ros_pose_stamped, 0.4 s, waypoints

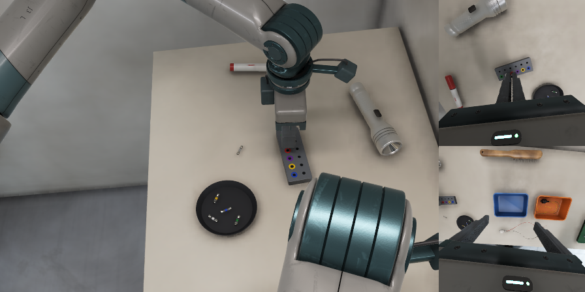R 601 50 1092, 0 0 -100, 0 -100 0, 128. L 579 429 903, 0 0 -100, 0 -100 0, 5. Camera 550 -92 1681, -10 55 -83, 99 3 -10
right_pose: {position: {x: 0.6008, y: 0.0502, z: 1.0921}, orientation: {x: 1.000, y: 0.000, z: -0.001, w: 0.001}}
right_gripper: {position: 0.1280}
left_pose: {position: {x: 0.5791, y: 0.4292, z: 0.9033}, orientation: {x: -1.000, y: -0.001, z: 0.000, w: 0.001}}
left_gripper: {position: 0.0048}

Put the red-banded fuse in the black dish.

right_pose: {position: {x: 0.6006, y: 0.0502, z: 1.0918}, orientation: {x: 1.000, y: 0.000, z: 0.000, w: 0.001}}
left_pose: {position: {x: 0.5791, y: 0.4284, z: 0.9090}, orientation: {x: -1.000, y: 0.000, z: 0.001, w: 0.000}}
left_gripper: {position: 0.0000}
